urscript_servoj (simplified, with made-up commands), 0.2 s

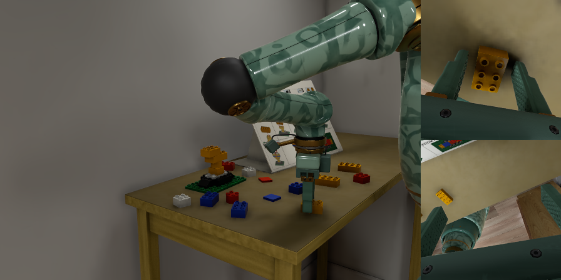R joints 120 46 -92 69 -134 140 151, 543 -361 1188, 0 0 -100, 0 -100 0, 110. L joints 62 58 -95 135 80 -95 -34, 280 216 820, 0 -1 -100, 58 -81 0, 51. Torso joints 331. Base. Camera -269 876 1134, 80 -57 -19, -58 -81 -2
right: servoj([2.0859, 0.8088, -1.6038, 1.2118, -2.3378, 2.4371, 2.6315])
right: rq_move(0)
left: servoj([1.0776, 1.0156, -1.6642, 2.3613, 1.3932, -1.6539, -0.5946])
left: rq_move(136)
set_torso([0.331])
set_base([0.000, 0.000, 0.0000])

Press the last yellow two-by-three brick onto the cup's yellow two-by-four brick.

left: servoj([1.0786, 1.0161, -1.6638, 2.3626, 1.3947, -1.6547, -0.5945])
set_base([0.000, 0.000, -0.0003])
